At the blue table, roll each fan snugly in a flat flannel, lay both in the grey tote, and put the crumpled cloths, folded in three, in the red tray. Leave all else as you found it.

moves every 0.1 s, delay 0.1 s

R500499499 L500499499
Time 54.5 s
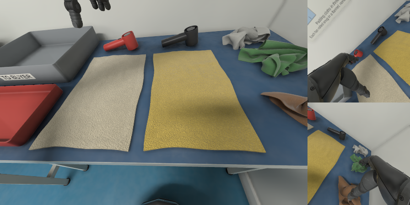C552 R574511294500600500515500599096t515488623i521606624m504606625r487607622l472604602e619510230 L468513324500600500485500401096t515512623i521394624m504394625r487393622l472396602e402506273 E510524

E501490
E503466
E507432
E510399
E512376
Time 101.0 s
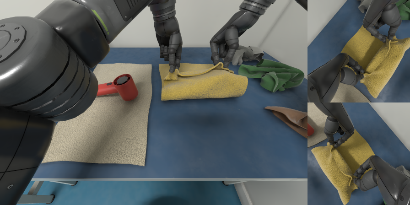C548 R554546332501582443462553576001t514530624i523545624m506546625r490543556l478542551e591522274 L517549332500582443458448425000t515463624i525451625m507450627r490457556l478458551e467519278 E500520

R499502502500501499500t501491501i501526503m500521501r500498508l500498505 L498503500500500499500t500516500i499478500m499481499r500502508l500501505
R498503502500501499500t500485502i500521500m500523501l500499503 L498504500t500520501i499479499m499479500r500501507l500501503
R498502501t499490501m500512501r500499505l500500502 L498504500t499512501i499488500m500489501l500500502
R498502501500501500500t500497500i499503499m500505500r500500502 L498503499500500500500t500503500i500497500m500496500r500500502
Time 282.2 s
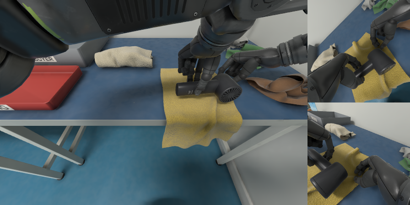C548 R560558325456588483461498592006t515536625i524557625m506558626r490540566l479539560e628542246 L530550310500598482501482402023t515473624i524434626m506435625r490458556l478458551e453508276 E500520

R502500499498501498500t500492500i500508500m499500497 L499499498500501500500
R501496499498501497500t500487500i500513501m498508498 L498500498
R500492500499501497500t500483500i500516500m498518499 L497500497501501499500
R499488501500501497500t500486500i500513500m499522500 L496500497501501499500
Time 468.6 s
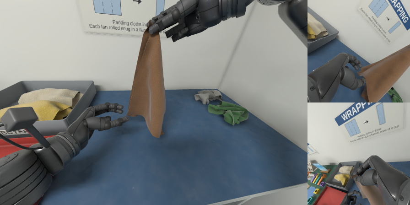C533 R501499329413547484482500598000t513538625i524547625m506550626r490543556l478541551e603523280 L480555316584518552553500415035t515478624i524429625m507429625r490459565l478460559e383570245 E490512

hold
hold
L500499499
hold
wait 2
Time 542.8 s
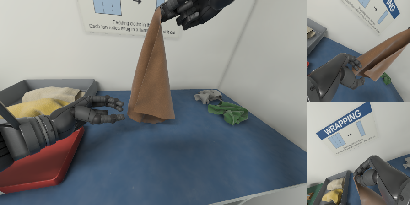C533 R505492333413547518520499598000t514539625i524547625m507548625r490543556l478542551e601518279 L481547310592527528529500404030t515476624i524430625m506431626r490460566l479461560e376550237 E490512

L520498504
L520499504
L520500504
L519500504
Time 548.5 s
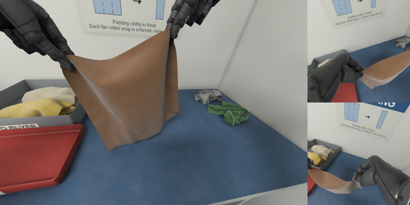C533 R512499320461592495487500599000t514539625i524547625m507548625r490543556l478542551e591507278 L458514307541591508520500402000t516458624i524451625m506455624r490457556l478458551e389514237 E490512

R504509487502496486500 L499472495497501516500e527477510
R503508489502497488500 L501476496498501513500
R503504492502499492500 L501484496498501508500
R501501496 L501492498
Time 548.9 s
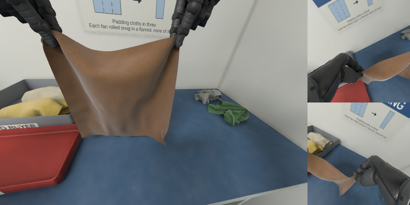C533 R514503316478597495482501598000t514539625i524547625m507548625r490543556l478542551e589505277 L457504306523597504518500402000t516458624i524451625m506455624r490457556l478458551e398505241 E490512

R500499498500500499500 L500497499500500501500
hold
R500499499 L500499499
hold
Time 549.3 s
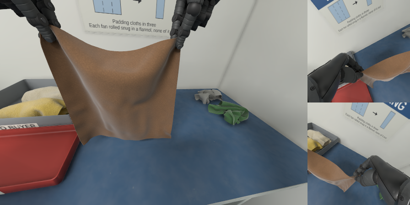C533 R514503316480598496482501598000t514539625i524547625m507548625r490543556l478542551e588504276 L457503305521598503518500402000t516458624i524451625m506455624r490457556l478458551e400503241 E490512

hold
hold
hold
hold
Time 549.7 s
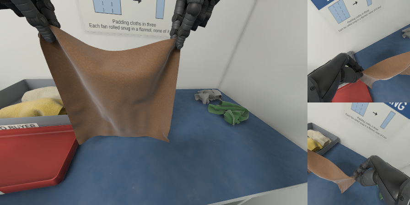C533 R514503316480598496482501598000t514539625i524547625m507548625r490543556l478542551e588504276 L457503305521598504518500402000t516458624i524451625m506455624r490457556l478458551e400503241 E490512

hold
hold
hold
hold
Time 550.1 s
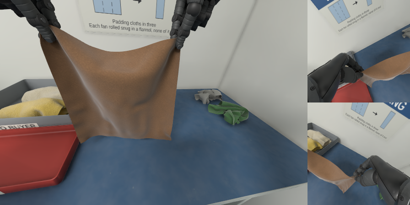C533 R514503316480598496482501598000t514539625i524547625m507548625r490543556l478542551e588504276 L457503305521598504518500402000t516458624i524451625m506455624r490457556l478458551e400503241 E490512

hold
hold
hold
hold
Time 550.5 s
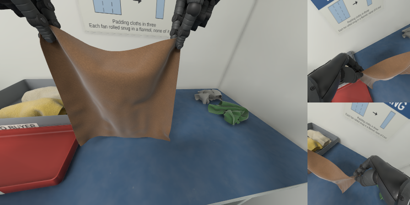C533 R514503316480598496482501598000t514539625i524547625m507548625r490543556l478542551e588504276 L457503305521598504518500402000t516458624i524451625m506455624r490457556l478458551e400503241 E490512

hold
hold
hold
hold
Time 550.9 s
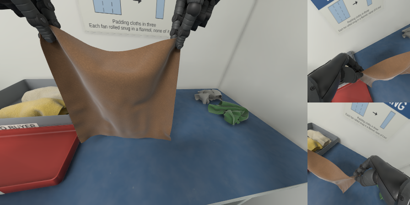C533 R514503316480598496482501598000t514539625i524547625m507548625r490543556l478542551e588504276 L457503305521598504518500402000t516458624i524451625m506455624r490457556l478458551e400503241 E490512

hold
hold
hold
hold
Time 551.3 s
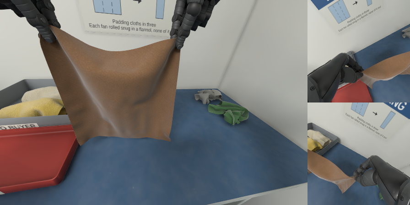C533 R514503316480598496482501598000t514539625i524547625m507548625r490543556l478542551e588504276 L457503305521598504518500402000t516458624i524451625m506455624r490457556l478458551e400503241 E490512

hold
hold
hold
hold
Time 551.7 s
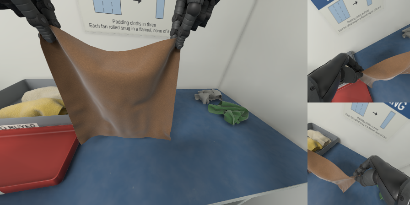C533 R514503316480598496482501598000t514539625i524547625m507548625r490543556l478542551e588504276 L457503305521598504518500402000t516458624i524451625m506455624r490457556l478458551e400503241 E490512

hold
hold
hold
B500501500
B500507500
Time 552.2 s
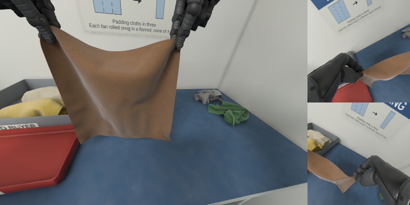C533 R514503316480598496482501598000t514539625i524547625m507548625r490543556l478542551e588504276 L457503305521598504518500402000t516458624i524451625m506455624r490457556l478458551e400503241 E490512

R500499499 B499517500
B498529500
B497539501
B497548501
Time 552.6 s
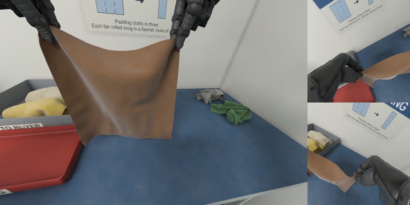C533 R514504316479598496482501598000t514539625i524547625m507548625r490543556l478542551e587504276 L457503305520598504518500402000t516458624i524451625m506455624r490457556l478458551e399503240 E490512

B497554501
B497560501
B496566501
B496570501
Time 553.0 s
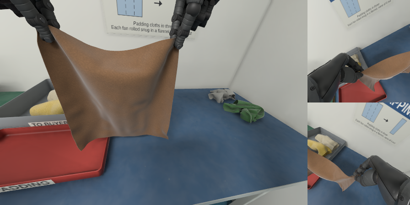C533 R514503316480598496482501598000t514539625i524547625m507548625r490543556l478542551e588504276 L457503305521598504518500402000t516458624i524451625m506455624r490457556l478458551e400503241 E490512

B496571501
B496571501
B496568501
B496565501
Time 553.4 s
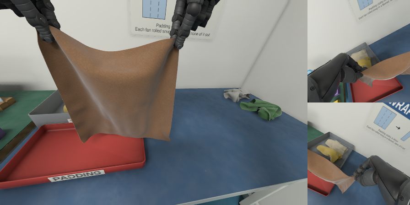C533 R514503316480598496482501598000t514539625i524547625m507548625r490543556l478542551e589504276 L457503305521598504518500402000t516458624i524451625m506455624r490457556l478458551e401503241 E490512

B497560501
B497554501
B497546501
B498538501
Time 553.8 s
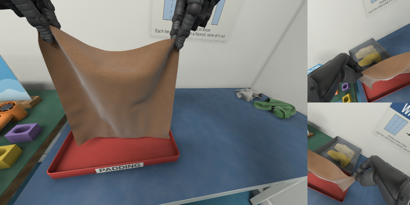C533 R514503316480598496482501598000t514539625i524547625m507548625r490543556l478542551e589504277 L457503305521598504518500402000t516458624i524451625m506455624r490457556l478458551e401503241 E490512

B499527500
L504499500500500501500 B499517500
L503499500
hold
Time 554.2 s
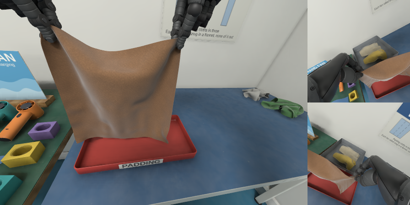C533 R514503316480598496482501598000t514539625i524547625m507548625r490543556l478542551e590505277 L457504306521598504518500402000t516458624i524451625m506455624r490457556l478458551e402503241 E490512

hold
hold
hold
hold
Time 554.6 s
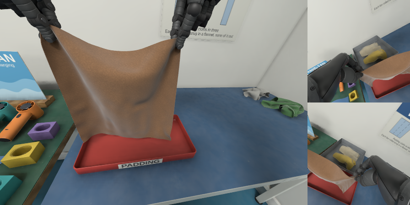C533 R514503316480598496482501598000t514539625i524547625m507548625r490543556l478542551e588504276 L457503305520598504518500402000t516458624i524451625m506455624r490457556l478458551e400503241 E490512

hold
hold
hold
E502505
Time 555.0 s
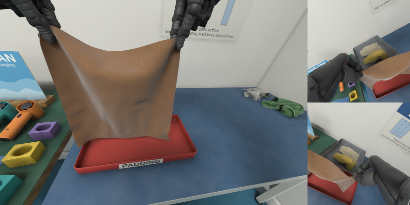C533 R514503316480598496482501598000t514539625i524547625m507548625r490543556l478542551e588504276 L457503305520598504518500402000t516458624i524451625m506455624r490457556l478458551e400503241 E490512

E508525
E517556
E526587
E532606
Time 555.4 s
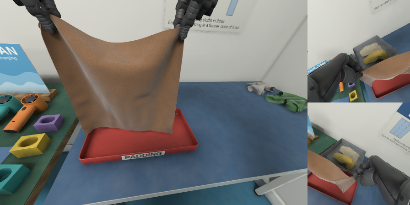C538 R516502316480598496485501599000t514539625i524547625m507548625r490543556l478542551e590503275 L459502307521598503515500401000t516458624i524451625m506455624r490457556l478458551e401501244 E491517

E531604
E524580
hold
hold
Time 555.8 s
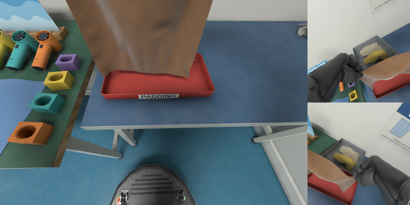C562 R526494319479598499496501600000t514539625i524547625m507548625r490543556l478542551e595495270 L469494317521598501504500400000t516458624i524451625m506455624r490457556l478458551e403494261 E499541

hold
hold
hold
hold
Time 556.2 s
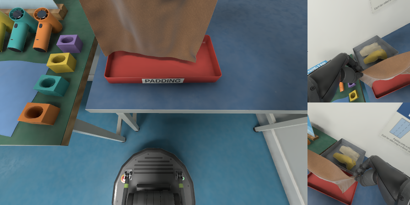C567 R528493320479598499499501600000t514539625i524547625m507548625r490543556l478542551e595494269 L470493319521598500502500400000t516458624i524451625m506455624r490457556l478458551e404493265 E500545

hold
hold
hold
hold
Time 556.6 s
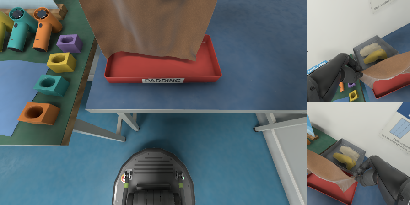C567 R528493320479598499499501600000t514539625i524547625m507548625r490543556l478542551e595494269 L470493319521598500502500400000t516458624i524451625m506455624r490457556l478458551e404493265 E500545

hold
hold
hold
hold
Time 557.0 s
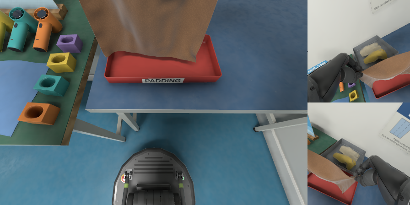C567 R528493320479598499499501600000t514539625i524547625m507548625r490543556l478542551e595494269 L470493319521598500502500400000t516458624i524451625m506455624r490457556l478458551e404493265 E500545

hold
hold
hold
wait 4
R504499498 L503499498
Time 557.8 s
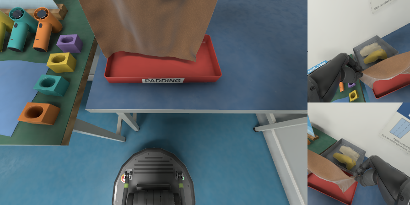C567 R528493320479598499499501600000t514539625i524547625m507548625r490543556l478542551e595494269 L470493319521598500502500400000t516458624i524451625m506455624r490457556l478458551e404493265 E500545

R508499498 L507499498
R514500497 L512500497
R517501496 L514501496
R517503495 L514503495
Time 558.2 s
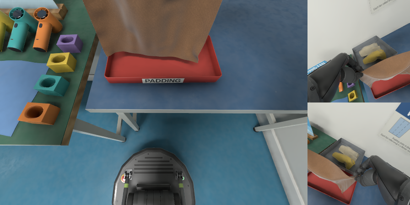C567 R532494320479598499499501600000t514539625i524547625m507548625r490543556l478542551e597495268 L473494319521598500502500400000t516458624i524451625m506455624r490457556l478458551e405492265 E500545

R515503494 L512503494
R512504494 L508504494
R509504493 L505504494
R506506493 L503506494
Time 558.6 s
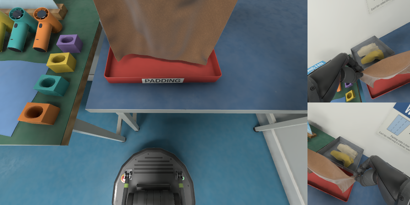C567 R537495318479598499499500600000t514539625i524547625m507548625r490543556l478542551e602498267 L477495317521598500502500400000t516458624i524451625m506455624r490457556l478458551e407492266 E500545

R504507493 L501507494
R503510493 L499510493
R502511492 L498511492
R501510493 L498510492500501500500
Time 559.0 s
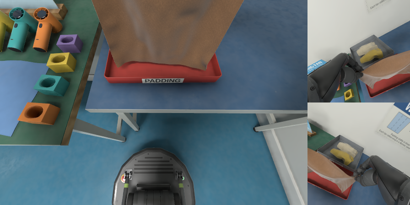C567 R539499315479598499499500600000t514539625i524547625m507548625r490543556l478542551e606500265 L478499315521598500502500400000t516458624i524451625m506455624r490457556l478458551e405493266 E500545

R500507494 L498507494
R500504496 L498504496
hold
hold
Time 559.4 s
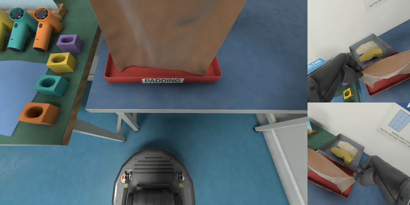C567 R539502314479598499499500600000t514539625i524547625m507548625r490543556l478542551e608502265 L477502313521598500501500400000t516458624i524451625m506455624r490457556l478458551e403495266 E500545

hold
L500499499
hold
hold
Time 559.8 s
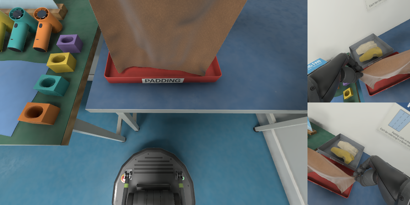C567 R539502314479598499499501600000t514539625i524547625m507548625r490543556l478542551e608502265 L477502313521598500501500400000t516458624i524451625m506455624r490457556l478458551e403495266 E500545

hold
hold
R499498499
hold
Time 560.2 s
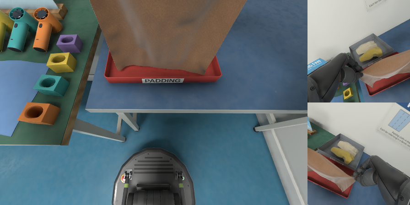C567 R539502314479598499499501600000t514539625i524547625m507548625r490543556l478542551e608502265 L477502313521598500501500400000t516458624i524451625m506455624r490457556l478458551e403495266 E500545

hold
R499499499
R499499499501500500500
hold
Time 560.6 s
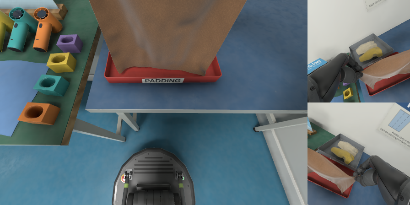C567 R539502314479598499499501600000t514539625i524547625m507548625r490543556l478542551e608502265 L477502313521598500501500400000t516458624i524451625m506455624r490457556l478458551e403495266 E500545

R500499499
hold
hold
hold
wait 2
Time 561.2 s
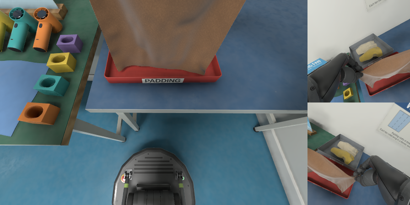C567 R539502314479598500499500600000t514539625i524547625m507548625r490543556l478542551e608502265 L477502313521598500501500400000t516458624i524451625m506455624r490457556l478458551e403495266 E500545

hold
hold
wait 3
R500502498 L500502498
R501506497 L499505497
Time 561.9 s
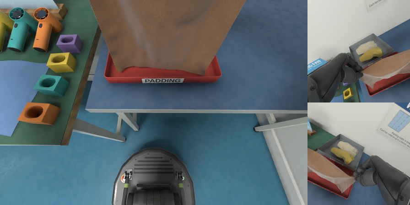C567 R539502314479598500499500600000t514539625i524547625m507548625r490543556l478542551e608502265 L477502313521598500501500400000t516458624i524451625m506455624r490457556l478458551e403495266 E500545

R501510497 L499509497
R501512498500501500500 L499510499e495503499
R500512502 L500511502
R499511506 L500511506
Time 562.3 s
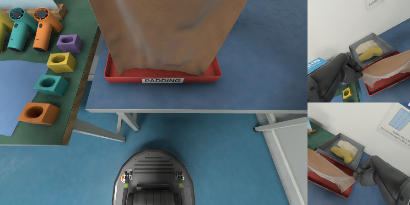C567 R539505314479598500499500600000t514539625i524547625m507548625r490543556l478542551e610504265 L477505313521598500501500400000t516458624i524451625m506455624r490457556l478458551e401496266 E500545

R500510510 L499511510
R500510513 L499511513
R500510514 L499510514
R499510514 L500510514
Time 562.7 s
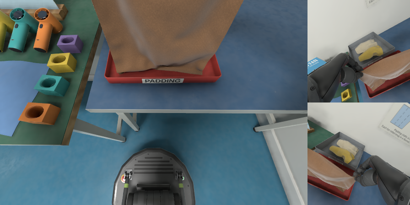C567 R539510317479598500499500600000t514539625i524547625m507548625r490543556l478542551e610506266 L477510317521598500501500400000t516458624i524451625m506455624r490457556l478458551e401499267 E500545

R499510514 L500509513
R500509513501500500500 L500510512
R500510512 L499510512
R500510511 L499511511
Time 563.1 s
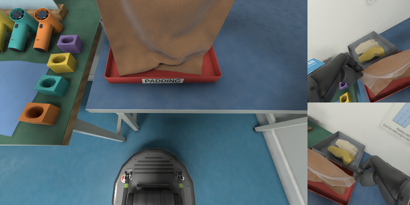C567 R539514323479598500499500600000t514539625i524547625m507548625r490543556l478542551e610509268 L477514322521598500501500400000t516458624i524451625m506455624r490457556l478458551e401501269 E500545

R500511510e501505502 L500511511
R500511510 L500510510
R500510510 L500510510
R500510511 L500510510e500504503
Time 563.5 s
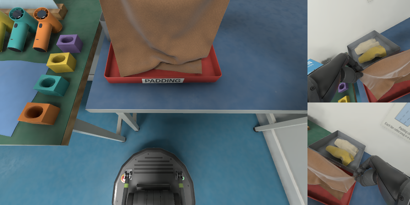C567 R539519327479598500499499600000t514539625i524547625m507548625r490543556l478542551e610510269 L477518327521598500501500400000t516458624i524451625m506455624r490457556l478458551e401503271 E500545

R499511511 L499511511
R499511510 L499511510
R499509508 L499509508
R500506506 L500507506
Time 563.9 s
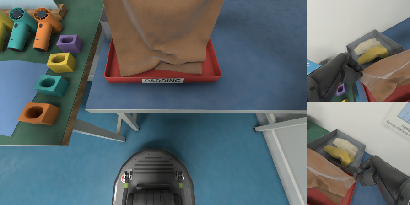C567 R539523332479598500499499600000t514539625i524547625m507548625r490543556l478542551e610513270 L477523331521598500501500400000t516458624i524451625m506455624r490457556l478458551e401505273 E500545

hold
L500500500
hold
hold
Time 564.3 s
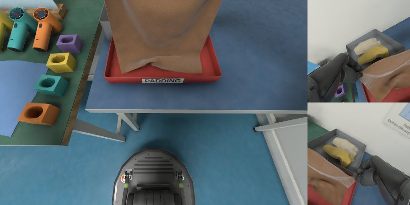C567 R539525334479598500499499600000t514539625i524547625m507548625r490543556l478542551e610513271 L477525333521598500501500400000t516458624i524451625m506455624r490457556l478458551e401506273 E500545

hold
hold
hold
hold
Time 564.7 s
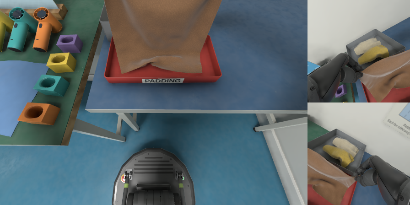C567 R539525334479598501499499600000t514539625i524547625m507548625r490543556l478542551e610514271 L477525333521598500501500400000t516458624i524451625m506455624r490457556l478458551e401506273 E500545

hold
hold
hold
hold
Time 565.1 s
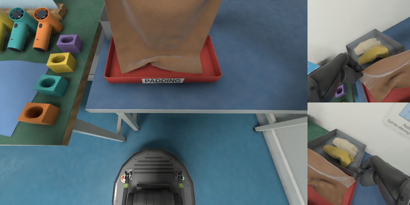C567 R539525334479598501499499600000t514539625i524547625m507548625r490543556l478542551e610513271 L477525333521598500501500400000t516458624i524451625m506455624r490457556l478458551e401506273 E500545

R500496496 L500496496
R499492493 L500493493
R499487489 L500488489
R499484486499499500500 L500485487
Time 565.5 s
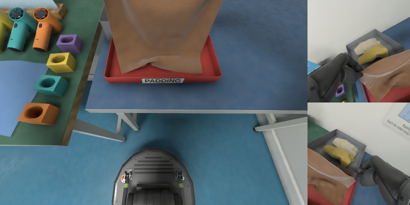C567 R539524332479598501500499600000t514539625i524547625m507548625r490543556l478542551e610513270 L477524331521598500501500400000t516458624i524451625m506455624r490457556l478458551e401506273 E500545

R500483485 L499483485
R500483485 L500483485
R500483485 L500482485500499500500
R500482485 L500483485
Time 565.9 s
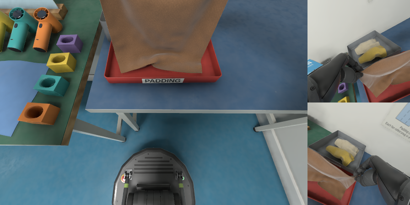C567 R539518327479598500499500600000t514539625i524547625m507548625r490543556l478542551e610511269 L477518326521598500501500400000t516458624i524451625m506455624r490457556l478458551e401503271 E500545

R500482485 L500482485
R500482485 L500482485e502490493
R500481485 L500482485
R500481485 L500482485
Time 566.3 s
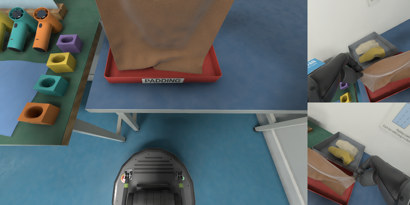C567 R539511322479598500499500600000t514539625i524547625m507548625r490543556l478542551e609507267 L477511321521598501502500400000t516458624i524451625m506455624r490457556l478458551e401500269 E500545

R499482485e498489494 L500482485
R499484484 L500483484
R500485483 L500485483
R500487482 L500487482
